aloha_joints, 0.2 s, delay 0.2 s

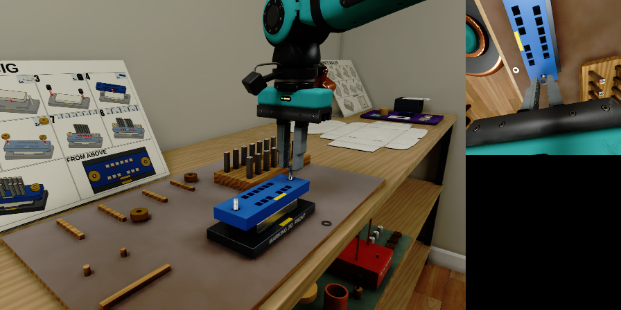R joints 22 -9 110 0 79 69, 529 -190 98, 0 0 -100, 100 -3 0, 15. Camera 288 272 258, 60 -75 -28, -79 -62 -1
[0.385, -0.149, 1.915, 0.001, 1.375, 1.212, 0.14]

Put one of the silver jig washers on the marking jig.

[0.386, -0.148, 1.927, 0.001, 1.362, 1.212, 0.11]
